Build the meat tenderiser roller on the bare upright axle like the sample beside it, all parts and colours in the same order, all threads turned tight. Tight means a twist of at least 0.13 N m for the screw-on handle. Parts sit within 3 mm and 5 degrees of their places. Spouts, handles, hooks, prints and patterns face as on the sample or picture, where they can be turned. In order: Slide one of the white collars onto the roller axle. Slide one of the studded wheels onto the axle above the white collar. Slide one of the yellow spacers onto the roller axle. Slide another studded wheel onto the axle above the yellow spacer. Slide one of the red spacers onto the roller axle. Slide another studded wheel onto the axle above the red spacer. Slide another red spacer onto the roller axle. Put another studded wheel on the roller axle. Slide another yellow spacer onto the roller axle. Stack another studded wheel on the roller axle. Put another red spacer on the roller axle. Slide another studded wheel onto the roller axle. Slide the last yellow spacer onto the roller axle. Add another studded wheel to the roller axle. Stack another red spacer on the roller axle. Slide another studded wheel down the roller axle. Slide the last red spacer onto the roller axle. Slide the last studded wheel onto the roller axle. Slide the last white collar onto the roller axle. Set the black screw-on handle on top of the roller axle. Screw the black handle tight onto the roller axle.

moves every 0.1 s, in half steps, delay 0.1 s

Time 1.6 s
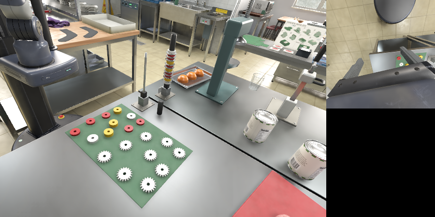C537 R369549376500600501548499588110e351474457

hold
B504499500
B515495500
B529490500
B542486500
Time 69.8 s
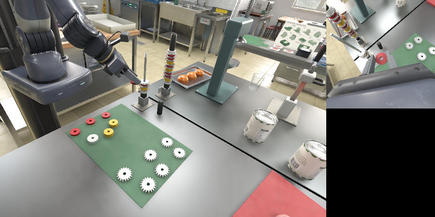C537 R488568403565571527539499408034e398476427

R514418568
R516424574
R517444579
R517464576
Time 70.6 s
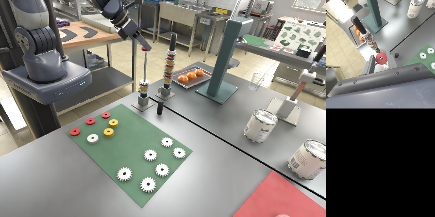C537 R493556427565571528540500408034e387473439

R499512498
R499510498
R499506498
hold
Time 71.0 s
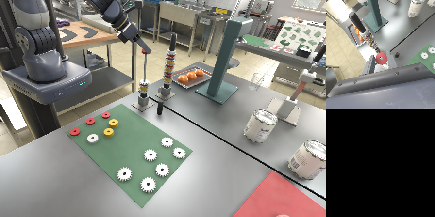C537 R493558427565571528540500408034e388473438

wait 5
R499500498
hold
hold
hold
R499514498
R499532498
R500560500
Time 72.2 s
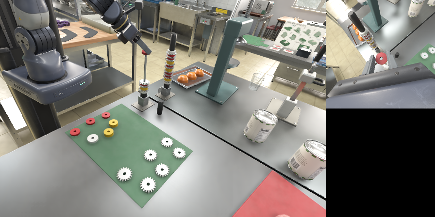C537 R493560427565571528540500408034e390473438

R498584501
R497606500
R502598499
R497576500
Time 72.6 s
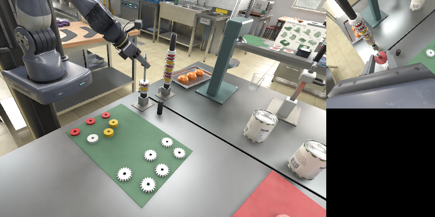C537 R493578427565571528540500408034e403477432

R497556500
R497532500
R499516498500500500511
hold
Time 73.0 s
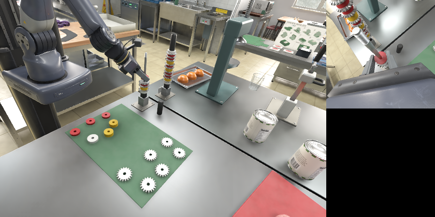C537 R493589427565571528539500408035e409479429

hold
hold
hold
hold
R483494495
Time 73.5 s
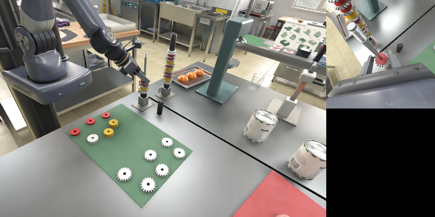C537 R493590426565571528539500408045e409479429

R470486488
R463484479
R465488469500500500503
R474498444
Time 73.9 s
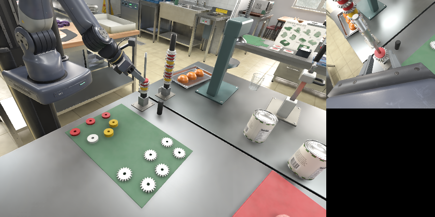C537 R486587422565570528539500408047e404477429

R482510420500500500509
R490522403
R495526397
R499530393
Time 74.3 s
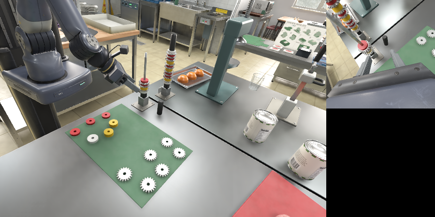C537 R484591403565570528539500408056e407481418

R501534395
R502536396
R503536398500500500500
R504536399
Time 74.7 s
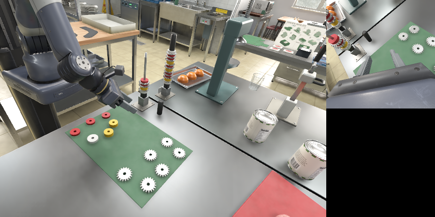C537 R485598380565570528540500408056e412490402

R503536398
R503534398
R503534395
R503532395
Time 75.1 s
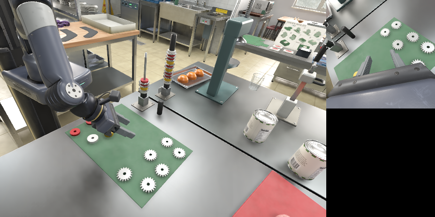C537 R486606357565570529540500408056e415502387

R503532398
R503528408
R502524419
R500520446
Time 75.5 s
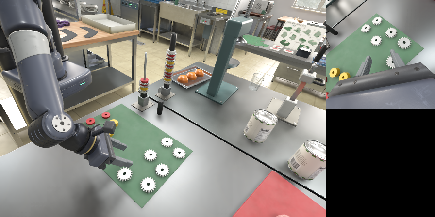C537 R487613336565570529540500408056e416516375

R500516472
R501508489
hold
hold
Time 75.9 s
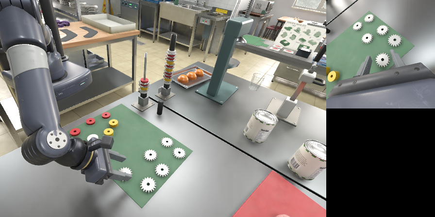C537 R487616332565570528540500408056e416520373

hold
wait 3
R498496504
hold
hold
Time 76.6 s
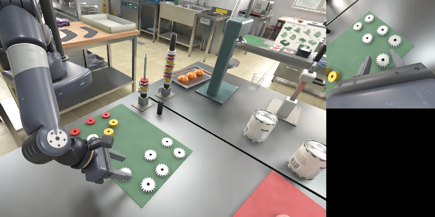C537 R487615333565570528540500408056e416520373

hold
R498514501
R498526501
R498528501
R498524501
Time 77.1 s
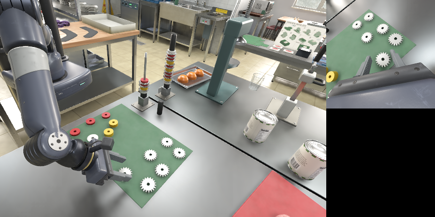C537 R487620333565570528540500408056e417523372

R498514501
hold
hold
R498498501500500500487
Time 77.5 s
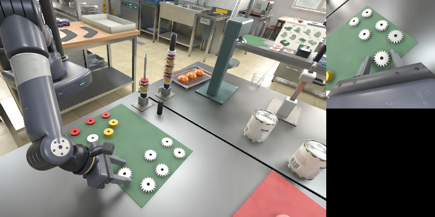C537 R487622333565570528540500408056e417524371

hold
hold
hold
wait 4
R500486503
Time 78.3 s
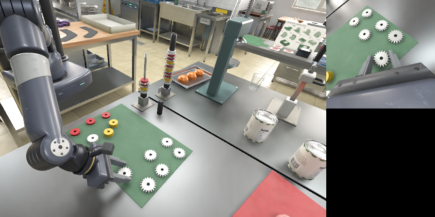C537 R487622333565570528540500408047e417524371

R499472506
R502458519
R506452536
R509440559
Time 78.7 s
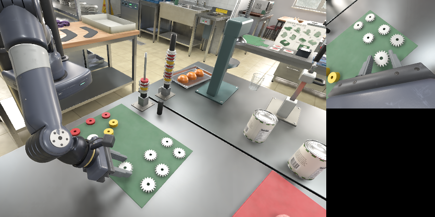C537 R488614337565570528539500408047e417517375

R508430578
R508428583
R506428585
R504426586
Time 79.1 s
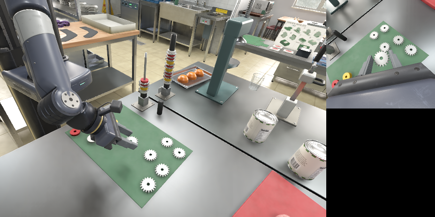C537 R490599354565570528539500408047e415501389

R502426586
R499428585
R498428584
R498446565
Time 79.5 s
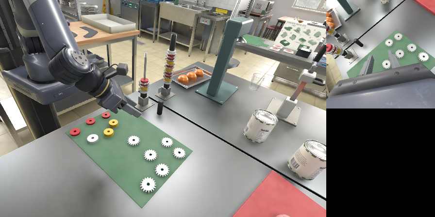C537 R490583372565570528539500408043e409487405

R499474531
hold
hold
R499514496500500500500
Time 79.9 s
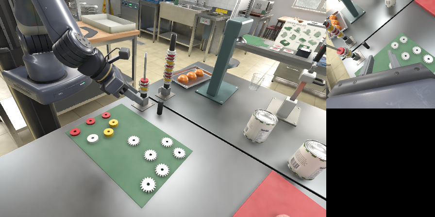C537 R490580376565570528540500408043e408485409

R498532491500500500506
R498558484
R497580480500500500513
R497594477
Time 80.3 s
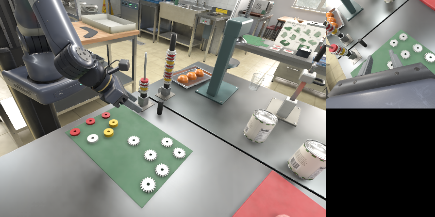C537 R490592373565570528540500408056e413490402

R496596475
R496586475
R497574480
R500550487
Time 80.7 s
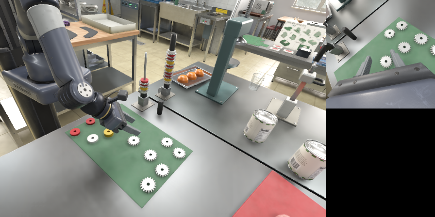C537 R489611368565570528540500408056e419502391

R499532493
R499514498
hold
hold
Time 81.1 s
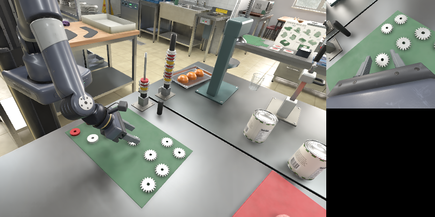C537 R489616367565570528539500408056e421505388

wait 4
R498512501
R498524501
R498528501
R500522500498500501500
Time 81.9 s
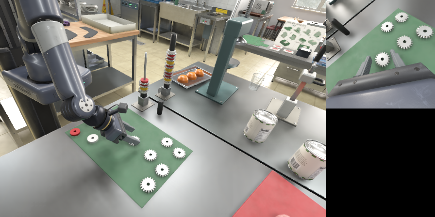C537 R489619367565570528540500408056e422507387

R498514501
R498504501
hold
R498498501500500500487
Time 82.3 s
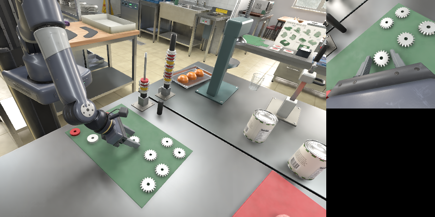C537 R490622367565571528540500408056e423509386

hold
hold
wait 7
R499498498
hold
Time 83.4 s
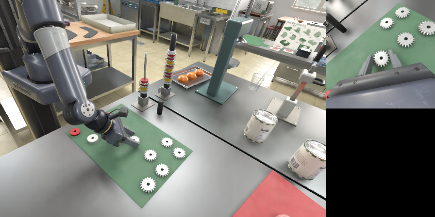C537 R490622367565571528540500408047e423509386

hold
hold
R498484501
R500464503502500499500
R499436511
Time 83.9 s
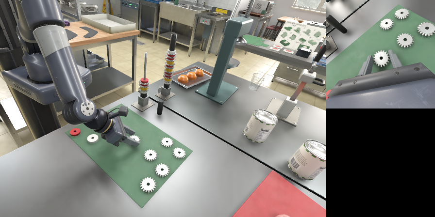C537 R490618367565571528539500408047e422506388

R499414524
R499404537
R499404547
R498406552
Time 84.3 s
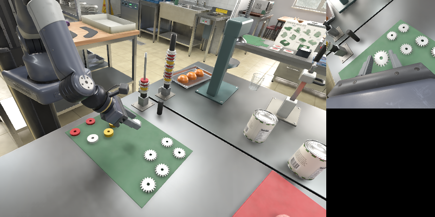C537 R490596376565571528539500408047e415493399

R499408557
R499412560
R500414564
R500418567
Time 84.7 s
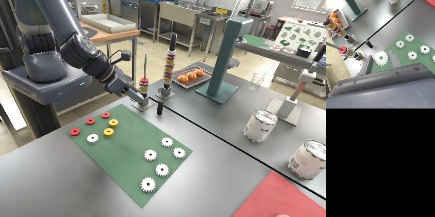C537 R490580387565571528539500408047e406482415

R499418570
R500424574
R501428578
R502434583
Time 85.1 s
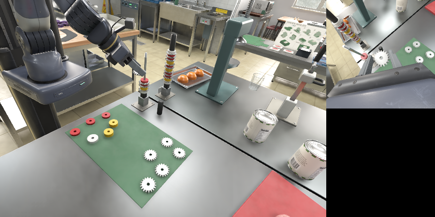C537 R490563404565571528539500408047e395475430

R504442586
R509458585
R512474580
R510496558
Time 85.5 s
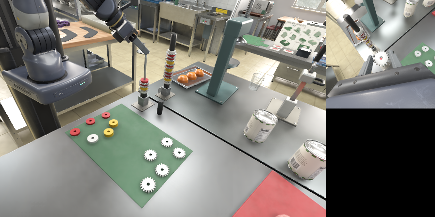C537 R492554422565571528540500408047e386473438

R508514532
R503518513
R500516503
R499512498
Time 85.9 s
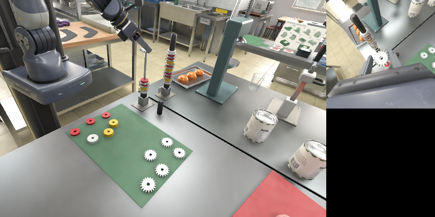C537 R493557427565571528540501408047e387473439

R499510498
R499506498
hold
hold
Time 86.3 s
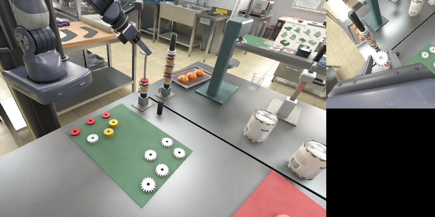C537 R493559426565571528540501408047e388473438

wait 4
R500514500499500498500
R500532500
R498560501
R497582500
R499592498
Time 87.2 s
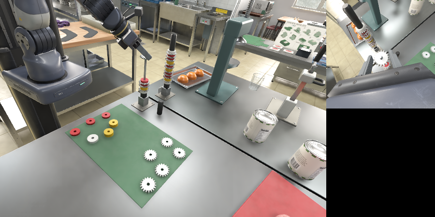C537 R493568427565571528540500408047e395475435

R499586498
R499568498
R499548498
R497526500
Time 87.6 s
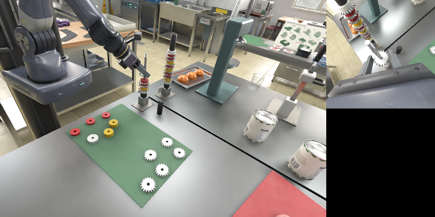C537 R493585426565571528540500408047e407478430

R498512501500500500510
hold
hold
hold
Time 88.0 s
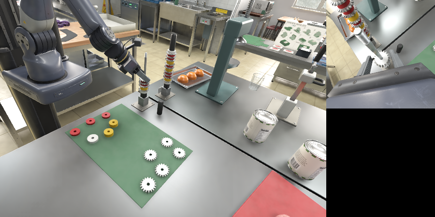C537 R493588427565571528540500408057e408479430

R499500498
hold
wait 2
R482492494
R469486486
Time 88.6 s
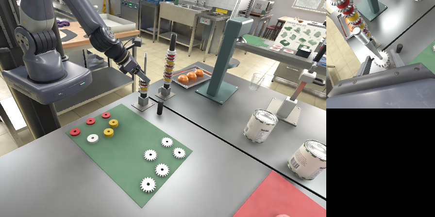C537 R493588426565571528540500408057e407478430

R461484480
R461492470500498500497
R463514447500496500500
R464534426500494500492
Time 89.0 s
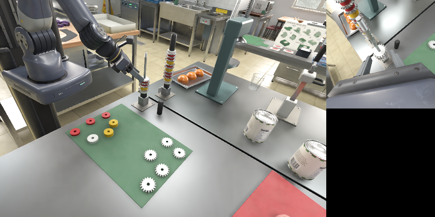C537 R484587419565570529541500409054e403477428

R466548415501488502500
R464554413500484500500
R464558413500482500500
R461558416500482500500
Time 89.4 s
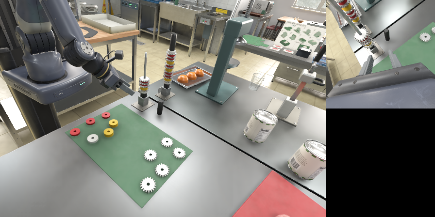C537 R477597403562570535549500413046e409485410

R460556414498482501500
R458552416498482501500
R461548419498486501500
R465544428500492500500
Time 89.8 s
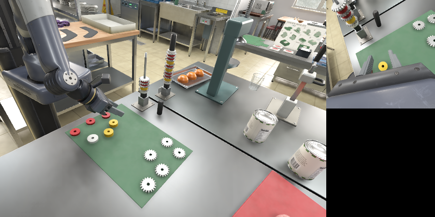C537 R469609384557570543560500420046e411496392

R477534452
R487524474
R495510491498500501500
hold
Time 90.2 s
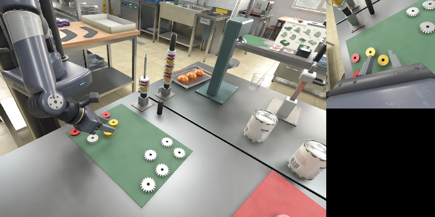C537 R465615375556570544562500422046e410501385

hold
hold
hold
R501514502
R501526502
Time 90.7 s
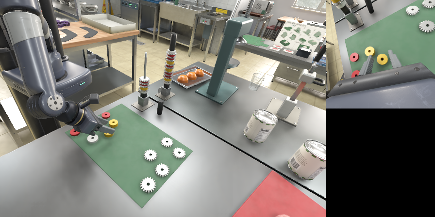C537 R465617375555571544562500422046e411502385

R498530501
R498524501
R498514501
hold
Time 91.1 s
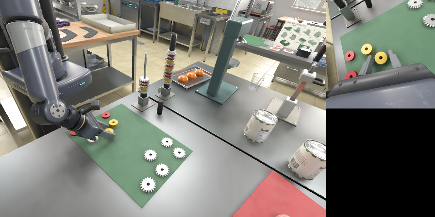C537 R465622375555571544562500422046e412505382

hold
R500498500500500500485
hold
hold
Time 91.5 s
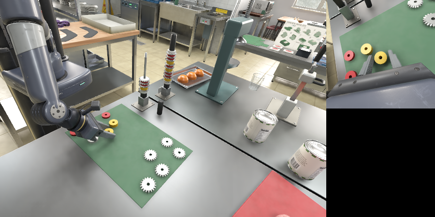C537 R465622375555571544562500422036e412505382

hold
hold
hold
R498498501500500500496
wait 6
R498484501
R500464503
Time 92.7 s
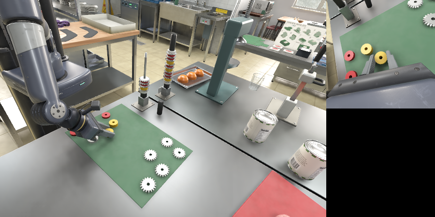C537 R465621375555571544562500422034e412504383

R506436511
R515414522500502500500
R521404532500506500500
R522404541500508500500
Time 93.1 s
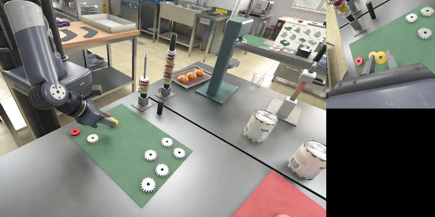C537 R468604379556571543561500420034e408493394

R522406547502510499500
R523410551502510499500
R524414555502510499500
R523416558500510500500
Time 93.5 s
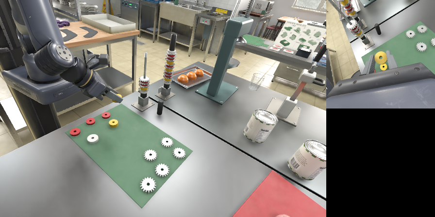C537 R473585390559571539554500416034e402481412

R523418561499512498500
R525420564499512498500
R525424567502512499500
R528428570502510499500
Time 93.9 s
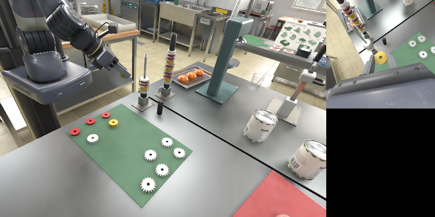C537 R478567404563571533547500412034e392475430

R531434575502510499500
R535442577502510499500
R543456573
R547474565500504500500
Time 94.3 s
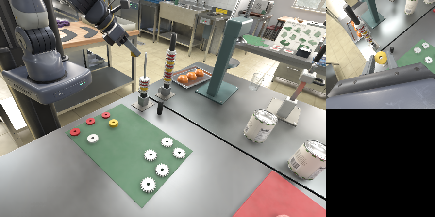C537 R486555420565571529541500409034e384473439

R541496544
R529510523
R513516507
R503514500
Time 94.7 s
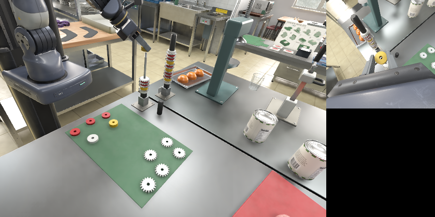C537 R493556427565571528540500408034e387473439

R497512500
R499512498
hold
hold
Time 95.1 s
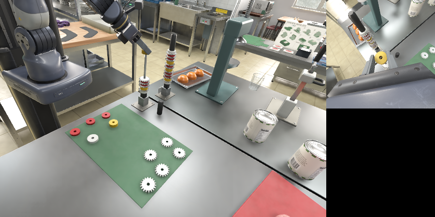C537 R493559427565571528540500408034e388473438

hold
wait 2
R497512500
R497530500
R500556500
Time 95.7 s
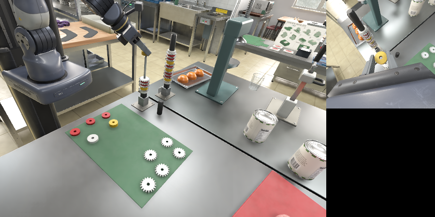C537 R493562427565571528540500408034e390473438

R500578500
R499586498
R499580498
R497566500
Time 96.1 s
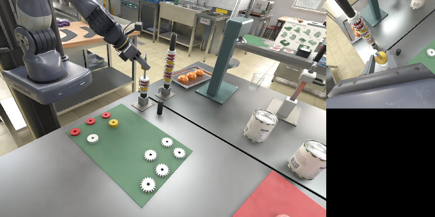C537 R493579427565571528540500408034e401476433

R497546500
R497526500
R499512498500500500510
hold
